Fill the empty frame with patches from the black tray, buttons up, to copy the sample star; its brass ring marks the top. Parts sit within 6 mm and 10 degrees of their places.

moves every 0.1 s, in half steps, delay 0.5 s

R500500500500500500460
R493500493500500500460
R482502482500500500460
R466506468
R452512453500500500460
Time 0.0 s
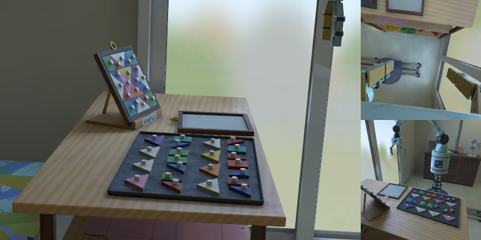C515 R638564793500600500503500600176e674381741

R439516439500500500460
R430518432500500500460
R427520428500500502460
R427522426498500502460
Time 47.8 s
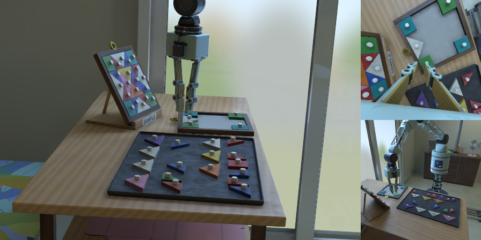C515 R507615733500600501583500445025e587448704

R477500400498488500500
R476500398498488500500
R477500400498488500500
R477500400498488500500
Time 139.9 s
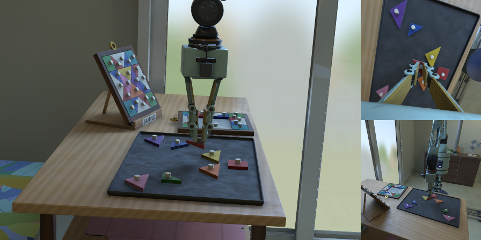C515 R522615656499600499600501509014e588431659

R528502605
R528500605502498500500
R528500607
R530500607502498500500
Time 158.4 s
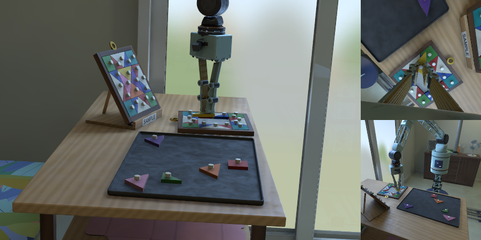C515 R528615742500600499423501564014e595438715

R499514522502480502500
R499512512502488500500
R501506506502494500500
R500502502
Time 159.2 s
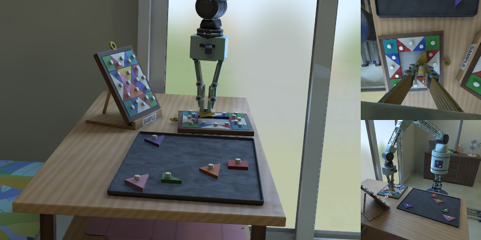C515 R528619758500600500402500519014e596445724

R500530500
R500524500
R498516500
R496512500
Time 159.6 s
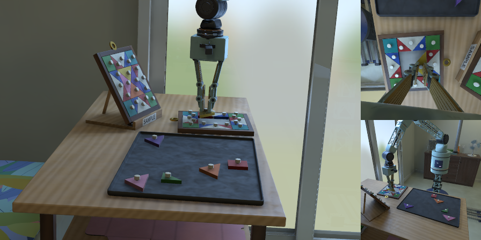C515 R528619758500600500402500520014e596445724

R498506500
R500504500500500500511
hold
hold
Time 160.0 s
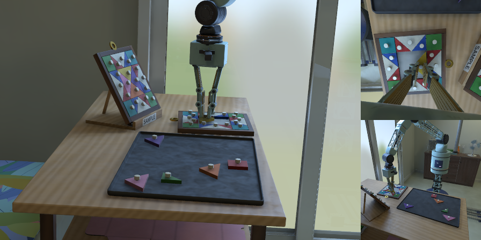C515 R527625758500600500402500520014e595449725

hold
hold
hold
R500480500
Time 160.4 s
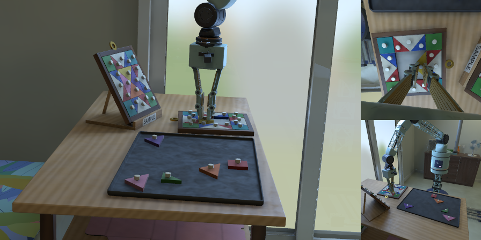C515 R527626758500600500402500520019e594450725

R498462498500502500500
R493456489500510500500
R485466476500518500500
R473474457500532500500
R463480442500544500500
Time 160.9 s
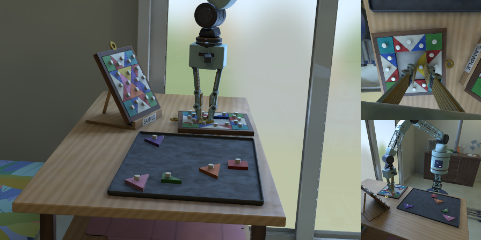C515 R527625758500600500402500520025e595449725

R456494429500554498500
R453500423500558498500
R451500421500560500500
R450500419500562502500
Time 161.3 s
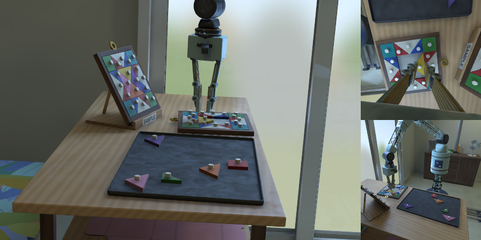C515 R524616753499600500406499533025e595443720

R450500419498562502500
R449500421498560502500
R451500423498560500500
R453502421498562500500
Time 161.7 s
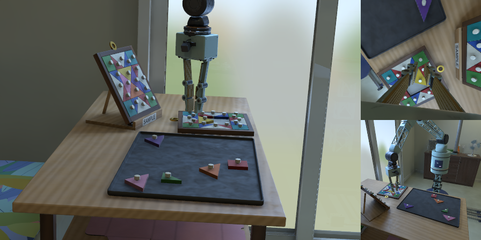C515 R514615737501600501428500569025e590445709

R451502421500562502500
R451500421500560502500
R453502427498554502500
R460506436498550502500
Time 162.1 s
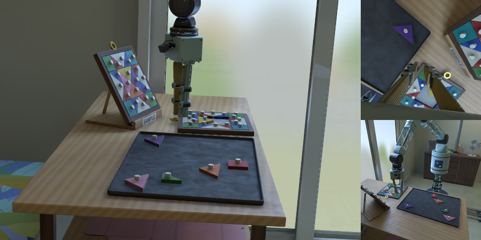C515 R503615720501600500466500594025e585448697

R468510447498540502500
R475510461498530502500
R483510474498520502500
R490510485498512502500
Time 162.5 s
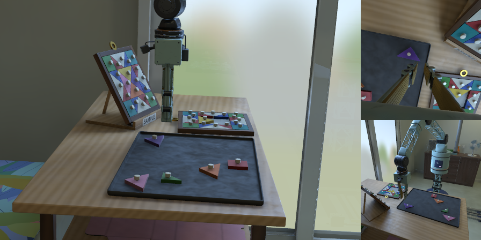C515 R493615703501600501510499599025e580454686

hold
hold
hold
R500500500
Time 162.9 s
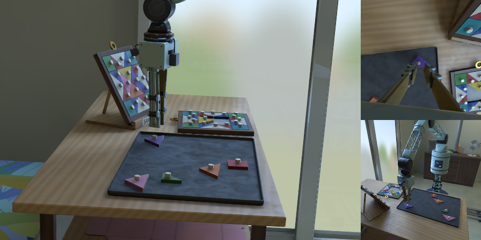C515 R487618694501600500534499594025e577459680

R500504500
R500516500
R500528500
R500534500
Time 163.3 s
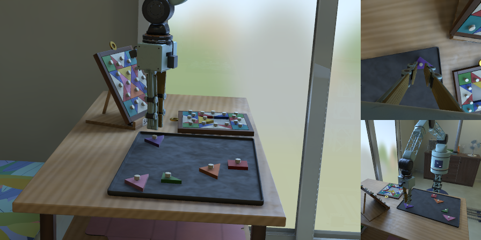C515 R487618693500600500536500593025e577459680

R500532500
R500524500
R500516500
hold
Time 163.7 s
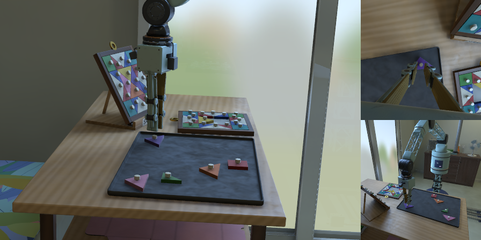C515 R487621693500600500536500593025e577461680

hold
hold
R500500500500500500485
hold
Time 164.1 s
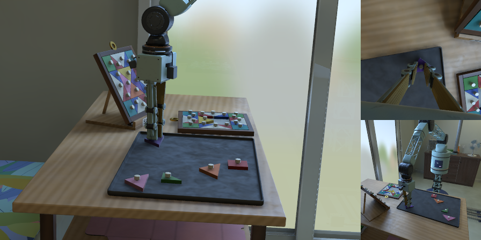C515 R487627693500600500536500593025e575465681

hold
hold
hold
hold
R500500500500500500495
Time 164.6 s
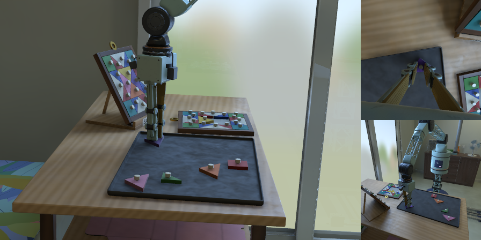C515 R487627693500600500536500593025e575465681

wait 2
R500478500
R500456502
R508446513500492500500
R519458528500482498500
R534472548500468498500
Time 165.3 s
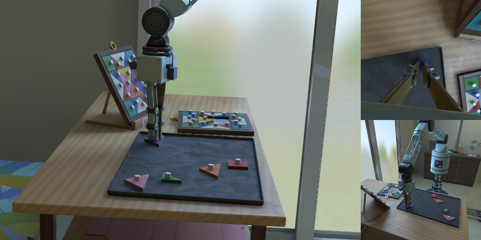C515 R487627693500600500536500593014e575465681

R544480565500458498500
R551492579500450500500
R558496586500444498500
R560498588500442498500
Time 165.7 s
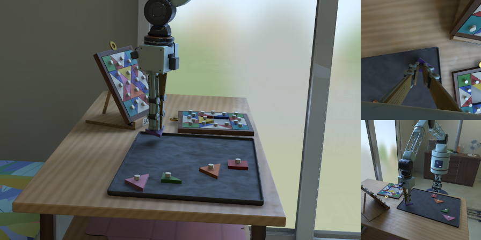C515 R489618696499600500530500595014e578457682

R561500590502442498500
R561502590502440498500
R559500590502440498500
R561498590502442498500
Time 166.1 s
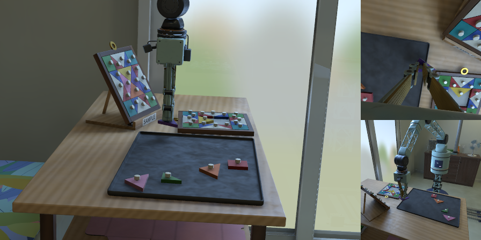C515 R499615712499600500494500600014e583449693

R560500588502442498500
R560500588502442498500
R558502588502442498500
R554504582502446498500
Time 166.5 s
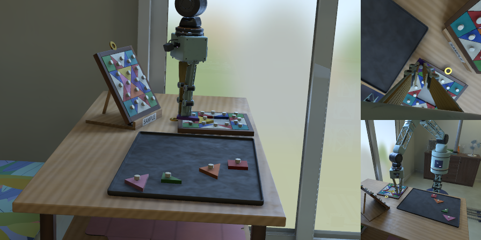C515 R512615731499600499451500587014e589444706

R549508573502452500500
R539512558502462500500
R529512545504472500500
R519514528504480498500
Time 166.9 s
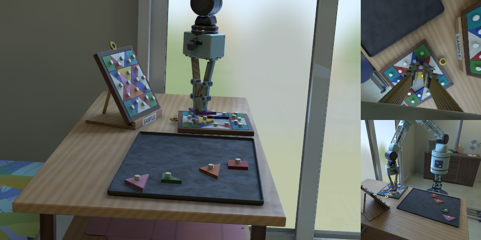C515 R525615750499600499419500558014e596441719

R512512517502488498500
hold
hold
R500500500502500500500
